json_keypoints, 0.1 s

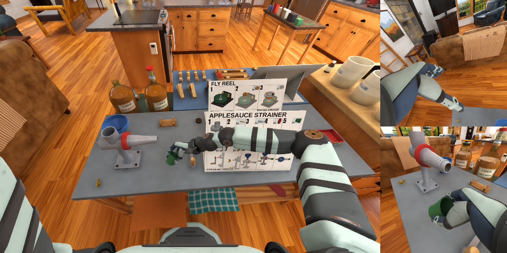R 421 80 104, -47 53 -70, 82 57 -11, 28, tips 13 19 104, 20 59 105, 5 58 105, -9 36 47. L 406 445 571, 40 28 -87, 57 -82 0, 81, tips 13 10 103, 18 -89 104, 3 -89 105, -11 -90 102. Base. Head 0 50. Camera 131 0 677, 64 0 -77, 0 -100 0
{"right": {"points": [477.4, 16.3, 188.9, 401.7, 67.0, 107.2, 440.6, 93.9, 101.8], "thumb": [12.7, 18.5, 104.1], "index": [19.8, 59.5, 105.2], "middle": [4.8, 58.0, 104.8], "ring": [-8.5, 36.0, 46.5]}, "left": {"points": [358.0, 411.3, 675.2, 434.8, 403.4, 570.5, 377.6, 486.1, 570.6], "thumb": [12.6, 10.3, 103.3], "index": [17.8, -89.0, 104.3], "middle": [3.3, -89.5, 105.3], "ring": [-10.6, -90.1, 102.1]}, "base": [0.0, 0.0, 0.000], "head": [0.000, 0.872]}

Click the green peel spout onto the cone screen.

{"right": {"points": [493.6, 1.2, 184.1, 423.0, 79.2, 124.0, 451.6, 92.4, 116.3], "thumb": [16.7, 52.5, 90.1], "index": [17.8, 41.5, 99.2], "middle": [4.8, 42.0, 97.8], "ring": [-8.5, 36.1, 46.5]}, "left": {"points": [358.4, 411.1, 675.4, 435.2, 403.2, 570.6, 378.0, 486.0, 570.8]}, "base": [-0.1, 0.2, 0.000]}
